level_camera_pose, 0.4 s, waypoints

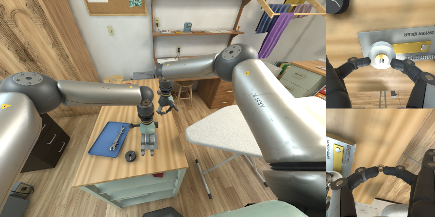R 16 513 527, 0 100 0, 82 0 58, 7, tips 0 -13 129, 23 88 141, 0 12 130, -23 86 142. L -78 557 368, 0 100 0, 0 0 100, 35, tips 0 27 129, 23 -103 129, 0 -25 131, -23 -102 129. Base. Head -11 42. Camera 606, 0 67 75, 100 0 0
R504628382500600500582500558007t500500500i500500500m500500500r500500500 L480639342500600500500500600035t500500500i500500500m500500500r500500500 B500500500 E500500

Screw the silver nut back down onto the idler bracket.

R504628382500600500582500558000t500503498i500502498m500496497r500505496 L480627342500600500502500600035
